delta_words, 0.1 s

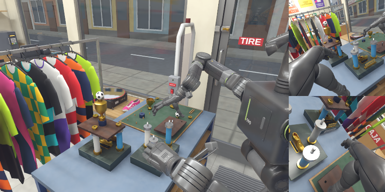R 134 533 929, -1 100 -1, -99 -1 10, 96, tips 15 -30 111, 21 125 110, 4 127 111, -12 127 108, -30 122 87. L 72 468 520, 8 82 56, 66 38 -65, 96, tips 15 12 123, 21 -106 124, 4 -106 125, -13 -107 122, -28 -104 102. Base. Camera 1606, 0 40 91, 100 0 0

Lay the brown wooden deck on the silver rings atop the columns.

R right 7 down 23 away 41 cw 9t500499500i500500501m500500500r500500500l500500500 L right 0 tipaway 0 B500500500
